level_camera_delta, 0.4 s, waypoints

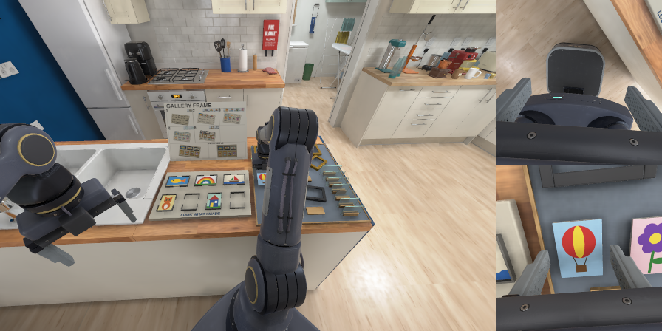R 72 603 592, 0 100 0, 100 0 4, 70. L -308 364 180, 0 100 0, 64 0 77, 110. Base. Head -50 42. Camera 645, 0 67 74, 100 0 0

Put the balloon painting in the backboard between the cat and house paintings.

R500514500500500500478 L500500500500500500500 B500500500 E500500
